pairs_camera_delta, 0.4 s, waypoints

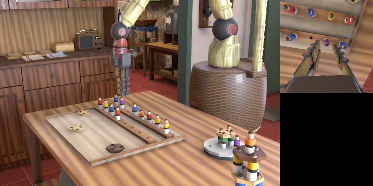R -87 -12 1572, 1 96 28, -69 -19 70, 34. Base. Camera 537, -2 -96 -28

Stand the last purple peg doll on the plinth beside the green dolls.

position x=+0 y=+35 z=+11 rotation rx=-0.2 ry=+0.0 rz=-0.1 | base forward=+0 left=+0 turn_left=+0.0
